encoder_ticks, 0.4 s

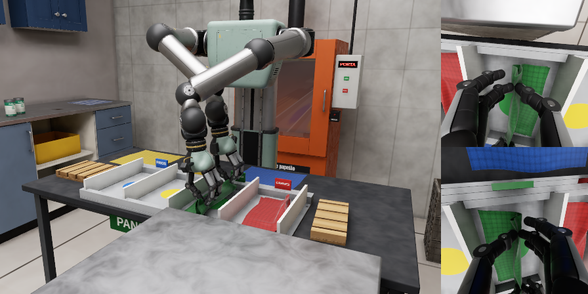R joints 94 -3 -126 88 -42 4 95, 471 95 62, 1 20 -98, 5 98 20, 0, tips 0 -3 144, 23 25 147, 0 14 145, -23 25 146. L joints 85 -7 -131 39 -65 22 -130, 654 90 57, 1 14 -99, -5 -99 -14, 0, tips 0 9 144, 23 -25 147, 0 -8 145, -23 -25 146. Torso joints 818. Base. Camera 1519 520 460, -89 -38 -25, -40 92 1
3120,2017,610,3053,1568,2093,3134,0,0,-3,144,23,25,147,0,14,145,-23,25,146,3019,1970,555,2488,1312,2297,564,0,0,9,144,23,-25,147,0,-8,145,-23,-25,146,818,0,0,2048

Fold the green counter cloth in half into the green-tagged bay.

3086,2023,605,3035,1616,2071,3110,0,0,10,136,23,25,147,0,-7,136,-23,25,146,2994,1980,571,2463,1310,2276,535,0,0,-3,138,23,-25,146,0,11,135,-23,-25,146,817,0,0,2048
